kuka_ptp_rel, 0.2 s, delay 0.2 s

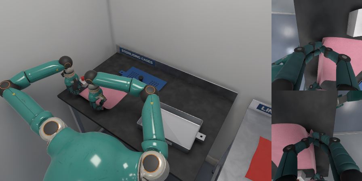R joints 135 13 -68 82 101 -96 -64, 372 182 49, -1 1 -100, -96 28 2, 0, tips 0 -16 143, 12 -4 144, -12 -5 144. L joints 136 106 -94 115 -72 93 20, 431 378 48, -2 0 -100, 96 -28 -3, 0, tips 0 16 143, 12 6 143, -12 6 143. Torso joints 320. Base. Camera -199 -293 895, 65 27 -71, 36 -93 -3

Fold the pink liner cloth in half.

R: PTP_REL {A1 0.21, A2 0.26, A3 0.25, A4 -1.37, A5 0.09, A6 -0.56, A7 -1.47}
L: PTP_REL {A1 0.10, A2 -1.55, A3 0.38, A4 -1.58, A5 0.30, A6 0.40, A7 0.10}
